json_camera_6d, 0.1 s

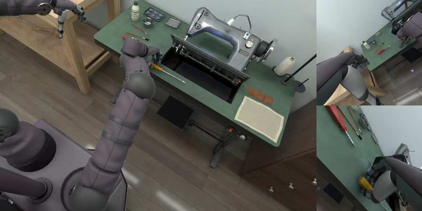R -30 -234 1126, 24 56 79, 45 -79 42, 16, tips 15 25 139, 22 56 141, 4 56 140, -12 51 136, -27 52 121. L -380 -342 872, -13 48 87, -53 71 -47, 114, tips 15 24 137, 21 -109 140, 4 -110 140, -12 -110 136, -28 -111 118. Camera 1646, 14 -48 -87
{"right": {"position": [-0.030, -0.234, 1.126], "rotation": [-0.857, -0.258, 0.445, 0.453, -0.789, 0.415], "gripper": 0.016, "thumb": [0.015, 0.025, 0.139], "index": [0.022, 0.056, 0.141], "middle": [0.004, 0.056, 0.140], "ring": [-0.012, 0.051, 0.136], "little": [-0.027, 0.052, 0.121]}, "left": {"position": [-0.380, -0.342, 0.872], "rotation": [0.840, 0.518, -0.159, -0.526, 0.708, -0.472], "gripper": 0.114, "thumb": [0.015, 0.024, 0.137], "index": [0.021, -0.109, 0.140], "middle": [0.004, -0.110, 0.140], "ring": [-0.012, -0.110, 0.136], "little": [-0.028, -0.111, 0.118]}}

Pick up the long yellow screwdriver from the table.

{"right": {"position": [-0.029, -0.240, 1.114], "rotation": [-0.859, -0.258, 0.443, 0.452, -0.789, 0.417], "gripper": 0.001, "thumb": [0.019, 0.065, 0.123], "index": [0.019, 0.033, 0.130], "middle": [0.005, 0.044, 0.135], "ring": [-0.012, 0.046, 0.133], "little": [-0.027, 0.053, 0.121]}, "left": {"position": [-0.380, -0.342, 0.872], "rotation": [0.840, 0.518, -0.159, -0.526, 0.708, -0.472], "gripper": 0.114, "thumb": [0.015, 0.025, 0.137], "index": [0.021, -0.109, 0.140], "middle": [0.004, -0.110, 0.140], "ring": [-0.012, -0.109, 0.136], "little": [-0.028, -0.112, 0.119]}}
